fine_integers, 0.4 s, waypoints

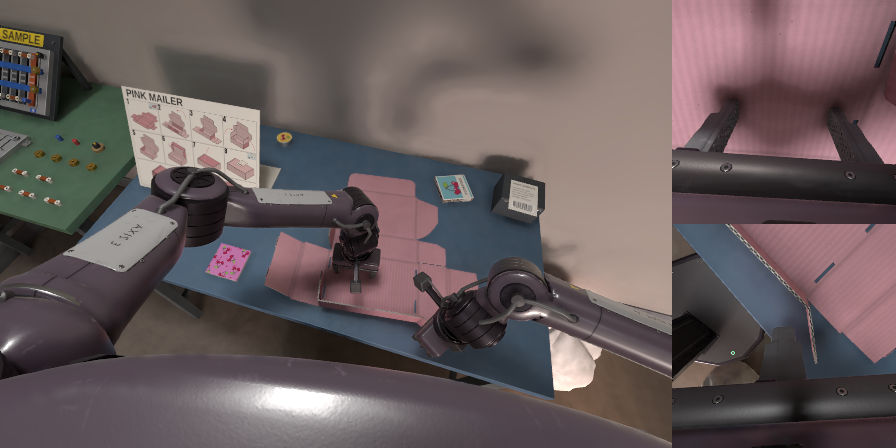R 295 -164 886, 14 9 -99, 73 -68 4, 0. L 451 -2 795, 7 0 -100, 4 100 0, 84. Base. Head 7 57. Camera 120 8 1542, 54 7 -84, 12 -99 0
29455,-16383,88572,-28384,-12474,-2521,0,45081,-162,79532,617,30715,-18,8404,0,0,0,1218,9997

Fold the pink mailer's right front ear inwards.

28326,-17858,83026,-29621,-8560,-1745,43,44942,-171,78491,631,30713,-28,8405,2,7,7,1237,9999
